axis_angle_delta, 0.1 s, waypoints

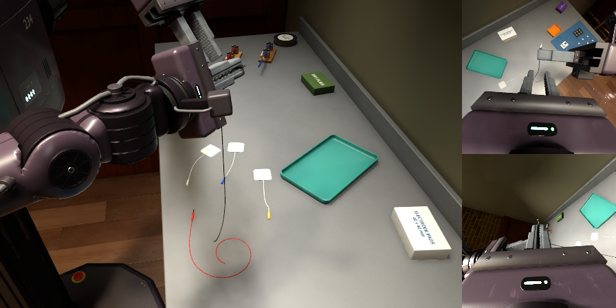R 494 -124 375, 56 82 -10, 28 -31 -91, 4. L 455 -90 381, 50 -41 -76, -56 -83 8, 22. Camera 502 -642 636, -2 78 -63, 100 1 -2

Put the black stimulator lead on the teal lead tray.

right position: 0.0 0.0 0.0; rotation: 0.40 -0.86 -0.32 0.1; gripper: 0.0
left position: 1.6 -1.3 -0.9; rotation: 0.91 0.19 -0.37 0.1
